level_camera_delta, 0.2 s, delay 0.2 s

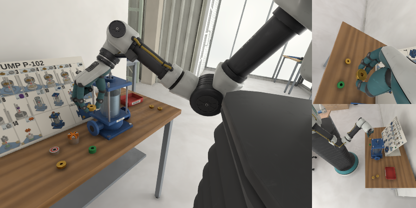R -178 249 484, 0 100 -1, -78 0 -63, 20, tips 14 29 124, 24 66 125, 6 63 124, -10 43 56, -22 42 51. Base. Camera 435, 4 42 91, 99 -10 0

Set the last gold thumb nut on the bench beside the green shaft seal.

R493597469500508500485t501512497i499492498m500496499r500500500l500500500 B500500500
